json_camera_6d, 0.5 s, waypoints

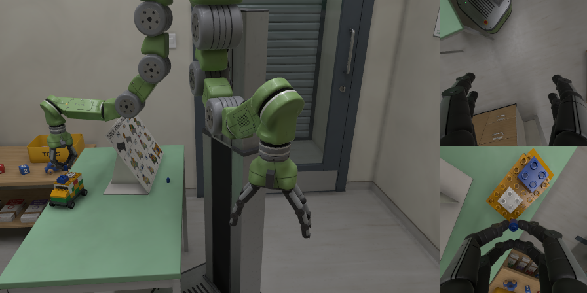R -642 78 1502, 1 92 39, -83 22 -51, 10, tips 19 -13 146, 18 13 147, -18 6 143, -18 -5 144. L 104 155 755, 0 92 39, 96 10 -26, 126, tips 18 74 147, 18 -74 147, -18 -74 147, -18 74 147. Base. Camera 1507, 0 -92 -40
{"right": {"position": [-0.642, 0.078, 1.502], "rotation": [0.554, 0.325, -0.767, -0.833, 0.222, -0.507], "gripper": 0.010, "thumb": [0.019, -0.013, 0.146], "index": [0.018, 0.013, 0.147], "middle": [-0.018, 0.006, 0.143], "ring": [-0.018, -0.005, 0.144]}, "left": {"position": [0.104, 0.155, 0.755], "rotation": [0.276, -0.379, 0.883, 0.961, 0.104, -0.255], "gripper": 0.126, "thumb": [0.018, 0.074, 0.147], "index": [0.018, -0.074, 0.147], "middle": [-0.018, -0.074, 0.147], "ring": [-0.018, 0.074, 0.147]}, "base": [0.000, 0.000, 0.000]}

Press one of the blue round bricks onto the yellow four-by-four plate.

{"right": {"position": [-0.636, 0.081, 1.502], "rotation": [0.553, 0.333, -0.764, -0.833, 0.220, -0.508], "gripper": 0.000, "thumb": [0.019, 0.004, 0.138], "index": [0.018, -0.010, 0.136], "middle": [-0.018, -0.009, 0.135], "ring": [-0.018, 0.010, 0.136]}, "left": {"position": [0.104, 0.155, 0.755], "rotation": [0.276, -0.379, 0.883, 0.961, 0.105, -0.256], "gripper": 0.126, "thumb": [0.018, 0.074, 0.147], "index": [0.018, -0.074, 0.147], "middle": [-0.018, -0.074, 0.147], "ring": [-0.018, 0.074, 0.147]}, "base": [0.000, 0.000, 0.000]}
